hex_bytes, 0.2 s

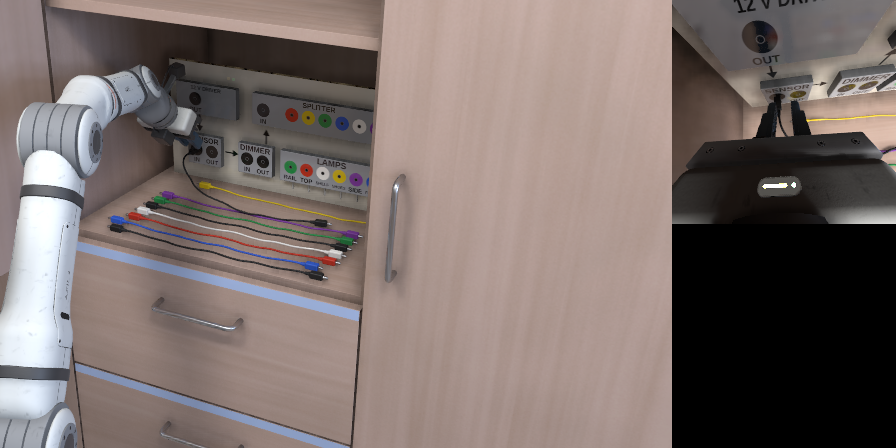R -273 553 1528, 30 67 68, 91 0 -41, 20. Base. Camera 655, 2 43 90, 100 -5 0

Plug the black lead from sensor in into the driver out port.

7DB9377BF6DC81A8F3D20800800800
